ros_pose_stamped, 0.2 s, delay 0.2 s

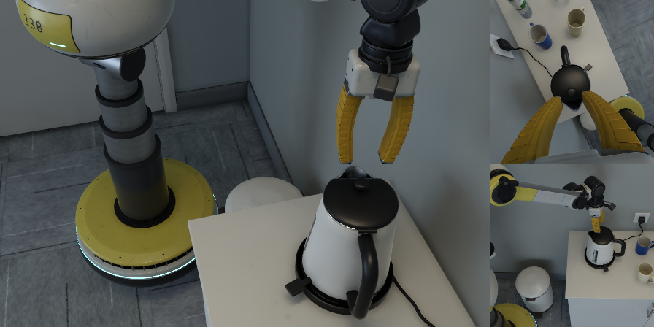R 181 697 293, 12 6 -99, 52 -86 1, 42. Camera 741 819 856, -59 -35 -73, -51 86 0
pose: {position: {x: 0.1813, y: 0.6973, z: 0.2925}, orientation: {x: -0.961, y: -0.268, z: -0.066, w: 0.014}}
gripper: {position: 0.0423}

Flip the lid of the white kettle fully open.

pose: {position: {x: 0.1828, y: 0.6999, z: 0.2834}, orientation: {x: -0.960, y: -0.272, z: -0.068, w: 0.019}}
gripper: {position: 0.0419}
